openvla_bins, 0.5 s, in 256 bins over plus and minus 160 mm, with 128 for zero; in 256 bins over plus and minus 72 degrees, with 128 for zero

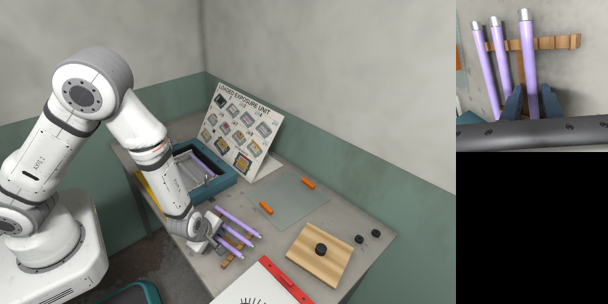R -33 276 807, 33 46 82, -56 80 -23, 29. Base. Camera 735, -1 -79 -61

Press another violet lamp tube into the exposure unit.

128 128 128 128 128 128 0 128 128 128
